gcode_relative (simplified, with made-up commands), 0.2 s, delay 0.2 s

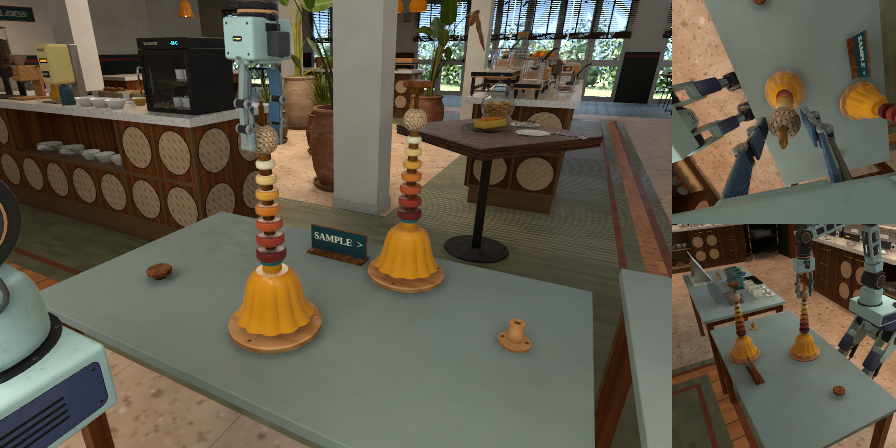R 482 -29 390, 0 4 -100, 100 -7 0, 58. Base. Camera -106 -493 524, 81 44 -38, 48 -88 0

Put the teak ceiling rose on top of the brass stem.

G91 G1 X1.9 Y36.1 Z-23.5 A0.0 B0.1 C0.5 S71.8
